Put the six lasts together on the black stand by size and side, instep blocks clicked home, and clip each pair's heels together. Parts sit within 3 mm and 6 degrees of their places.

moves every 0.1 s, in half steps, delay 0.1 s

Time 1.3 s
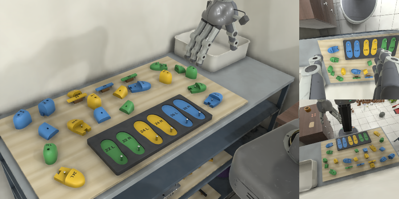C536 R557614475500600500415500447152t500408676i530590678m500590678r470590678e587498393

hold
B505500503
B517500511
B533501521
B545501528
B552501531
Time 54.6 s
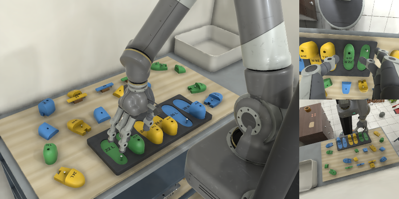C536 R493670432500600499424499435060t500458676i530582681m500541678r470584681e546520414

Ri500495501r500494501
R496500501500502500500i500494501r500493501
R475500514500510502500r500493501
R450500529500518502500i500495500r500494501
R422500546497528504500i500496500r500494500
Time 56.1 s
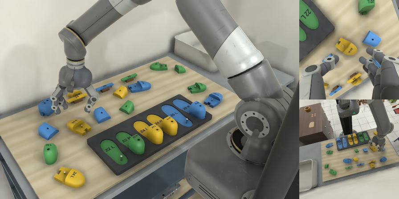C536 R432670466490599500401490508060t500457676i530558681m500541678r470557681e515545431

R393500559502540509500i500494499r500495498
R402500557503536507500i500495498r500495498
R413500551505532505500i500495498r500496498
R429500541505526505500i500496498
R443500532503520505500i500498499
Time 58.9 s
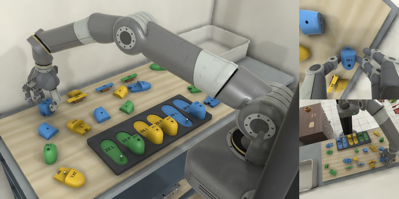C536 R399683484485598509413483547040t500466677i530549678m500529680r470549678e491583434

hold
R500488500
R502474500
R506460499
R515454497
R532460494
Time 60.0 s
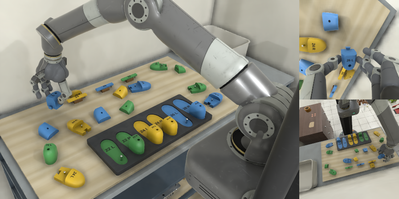C536 R410672482484598509413482547040t500466676i530549678m500530680r470549678e500563432

hold
Rt500505499i500531501m500490497r500531501
Rt500514496i500570484m500476492r500570484
Rt500523492i500559487m500463484r500558487
Rt500527490i500527491m500459481r500527491
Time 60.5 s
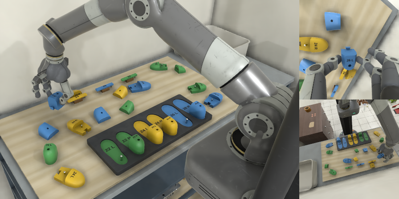C536 R411672482485598508413483547040t500466676i530578679m500530680r470578679e500563432

Ri500496502m500460482r500496502
Ri500492505r500493504
Rt500526491i500493504r500494504
Ri500494504r500495503
Ri500493503r500494503
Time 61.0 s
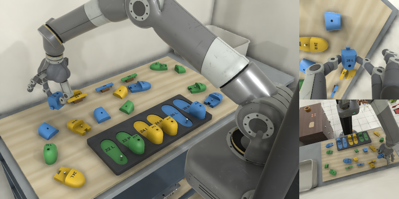C536 R411672482485598508413483547039t500467676i530602673m500529679r470602672e500563432

Ri500509495r500508495
Ri500514492r500514492
hold
Ri500513491r500513491
Ri500513490r500513490
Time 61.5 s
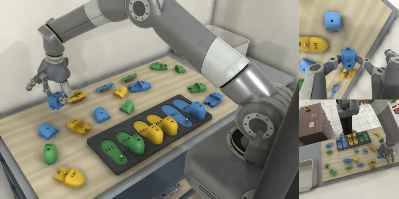C536 R411672482485598508413483547039t500467676i530610668m500529679r470611667e500563432

Ri500512490r500511491
Ri500509492r500508494
Rr500505496
hold
hold
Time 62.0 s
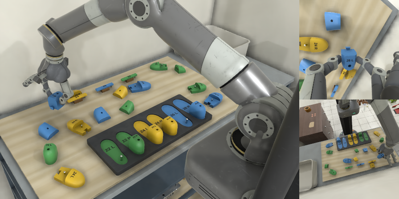C536 R411672482485598508413483547039t500467676i530625656m500529679r470626656e500563432

R516496499500506500500
R535492497500516500500
R560486495500526500500
R579484491500534500500
R596482490500542500500
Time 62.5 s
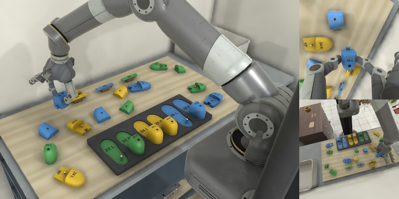C536 R418671481486598510419482556039t500467676i530626655m500529679r470627655e503556430

R608482488500548500500
R614482487498550498500
R616482487498550498500
R616484489498552498500
R616484489498550498500
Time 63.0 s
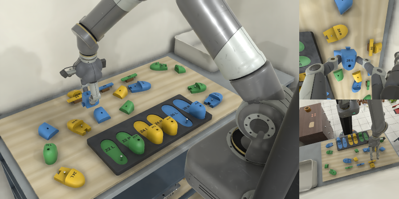C536 R448666478491598515452482586039t500467676i530626655m500529679r470627655e516537420

R614486489500550498500
R614486489500552498500
R616488489498552498500
R616490489498550498500
R616494489498550498500
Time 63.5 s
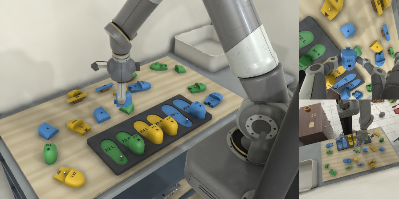C536 R480662476499598518498482598039t500467676i530626655m500529679r470627655e528526410

R616494489498550498500
R616498491499552496500
R616502491499552496500
R614508491500550498500
R611514493500550498500
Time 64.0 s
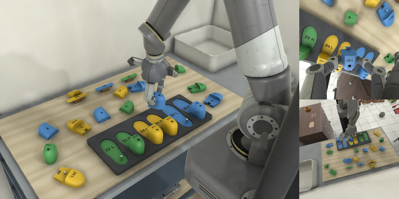C536 R512662473507599515545483588039t500467676i530626655m500529679r470627655e539520405

R603526493498546498500
R585536494498538498500
R556540496500524498500
R529538497500512498500
R510524500
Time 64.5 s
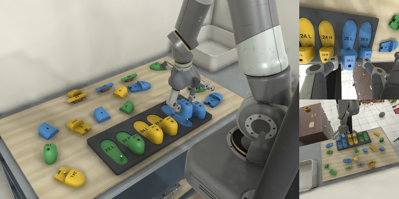C536 R537670471513599511574483565039t500467676i530626655m500529679r470627655e540520409

R502508500
hold
hold
hold
R502504500
